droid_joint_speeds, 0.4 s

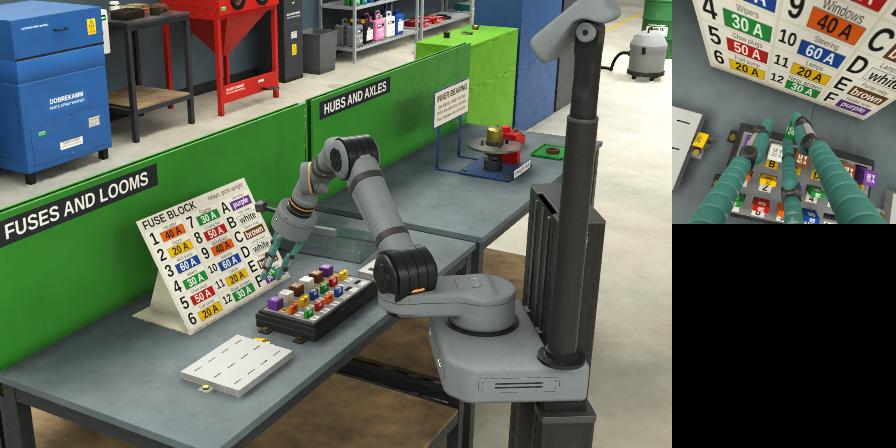R joints 0 67 44 81 16 41 57, 502 -468 938, 38 -23 -89, 38 -84 38, 34. Torso joints 748. Base. Camera 426 1730 1875, -4 -94 -35, -100 4 0

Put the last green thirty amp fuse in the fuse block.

[-0.61, 1.43, 0.20, 0.26, 2.00, 0.26, -1.25, 1.00, 0.000, 0.000, 0.000, 0.000]
